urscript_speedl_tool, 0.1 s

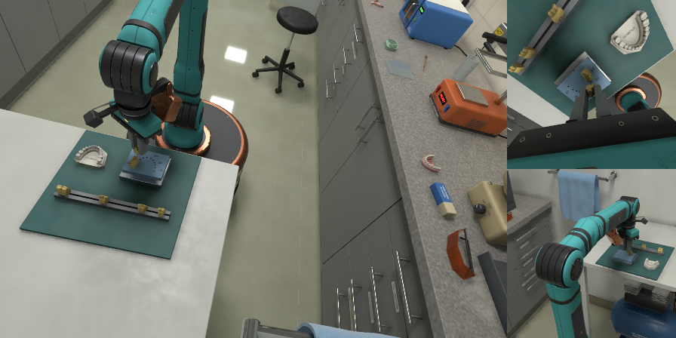R -150 588 476, 0 100 1, -80 0 60, 13. Camera 673, 18 78 60, 98 -22 0

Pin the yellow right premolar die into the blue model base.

speedl(in_tool([0.000, 0.003, 0.024, 0.00, 0.00, 0.00]), a=5)
rq_move(255)
